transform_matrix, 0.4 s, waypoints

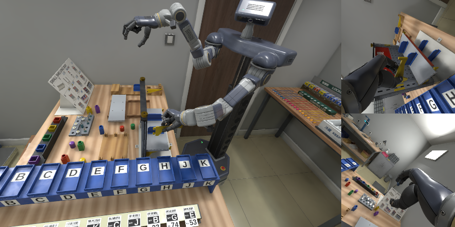R 704 -58 1392, 46 -22 -86, 86 -13 49, 56, tips 15 11 124, 23 82 125, 6 82 125, -10 40 66, -22 40 59. L 660 254 1090, 59 -21 -78, 30 95 -2, 0, tips 15 -40 124, 24 -53 125, 7 -53 125, -10 -40 60, -19 -36 59. Base. Camera 928 742 1610, -41 -68 -61, -89 44 10
right matrix: 0.216 0.860 0.461 0.704 0.968 -0.127 -0.217 -0.058 -0.128 0.493 -0.860 1.392; gripper: 0.056; thumb: 0.015 0.011 0.124; index: 0.023 0.082 0.125; middle: 0.006 0.082 0.125; ring: -0.010 0.040 0.066; little: -0.022 0.040 0.059
left matrix: -0.746 0.305 0.592 0.660 0.226 0.952 -0.206 0.254 -0.626 -0.020 -0.779 1.090; gripper: 0.000; thumb: 0.015 -0.040 0.124; index: 0.024 -0.053 0.125; middle: 0.007 -0.053 0.125; ring: -0.010 -0.040 0.060; little: -0.019 -0.036 0.059
base: 0.000 0.000 0.000

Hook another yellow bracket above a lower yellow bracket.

right matrix: 0.216 0.860 0.461 0.703 0.968 -0.127 -0.216 -0.059 -0.128 0.493 -0.860 1.392; thumb: 0.016 0.011 0.124; middle: 0.006 0.081 0.125
left matrix: -0.746 0.312 0.588 0.681 0.235 0.950 -0.205 0.257 -0.622 -0.015 -0.783 1.081; thumb: 0.018 -0.066 0.112; index: 0.021 -0.041 0.119; middle: 0.006 -0.042 0.118; little: -0.019 -0.037 0.058
